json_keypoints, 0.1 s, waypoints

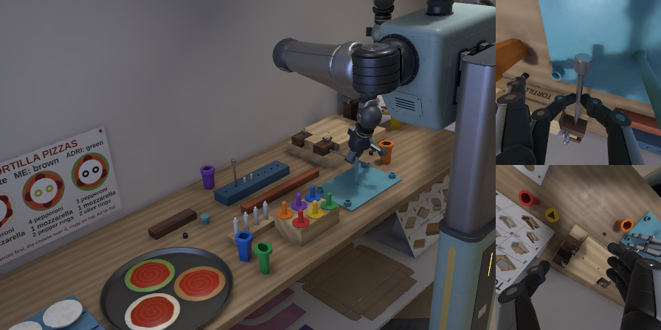R 473 -354 320, 0 0 -100, -64 77 0, 90, tips 0 -54 145, 23 53 146, 0 53 146, -23 53 147. L 365 -68 65, 41 -23 -88, 1 97 -25, 2, tips 0 11 145, 23 -85 143, 0 -9 147, -23 -87 142. Base. Camera -667 1262 949, 68 -56 -47, -66 -74 -8
{"right": {"points": [473.0, -353.2, 440.4, 508.5, -395.7, 320.6, 437.7, -311.4, 320.2], "thumb": [0.0, -54.3, 144.9], "index": [23.0, 52.6, 146.5], "middle": [0.0, 53.5, 146.2], "ring": [-23.0, 52.8, 146.7]}, "left": {"points": [315.7, -40.4, 170.8, 365.5, -57.1, 62.3, 365.2, -78.8, 67.9], "thumb": [0.0, 11.2, 144.7], "index": [23.0, -84.8, 142.5], "middle": [0.0, -8.9, 146.6], "ring": [-23.0, -86.7, 141.5]}, "base": [0.0, 0.0, 0.000]}

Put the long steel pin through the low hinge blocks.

{"right": {"points": [472.6, -353.0, 439.9, 508.7, -395.8, 320.3, 437.4, -312.0, 319.5], "thumb": [0.0, -54.1, 144.7], "index": [23.0, 53.4, 146.5], "middle": [0.0, 53.6, 146.3], "ring": [-23.0, 52.5, 146.6]}, "left": {"points": [322.8, -41.4, 170.8, 372.6, -59.3, 62.6, 372.3, -78.7, 67.6], "thumb": [0.0, 2.3, 141.2], "index": [23.0, -84.7, 142.6], "middle": [0.0, 6.0, 140.0], "ring": [-23.0, -88.8, 140.0]}, "base": [0.4, -0.7, 0.000]}
